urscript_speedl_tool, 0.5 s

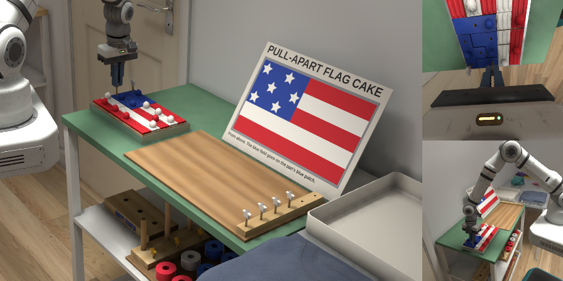R -250 719 1804, -5 100 5, -77 0 -63, 6. Base. Camera 803, 2 45 89, 100 -5 0

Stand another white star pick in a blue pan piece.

speedl(in_tool([0.003, 0.001, 0.023, 0.00, 0.00, 0.00]), a=5)
rq_move(255)
set_base([0.000, 0.000, 0.000])
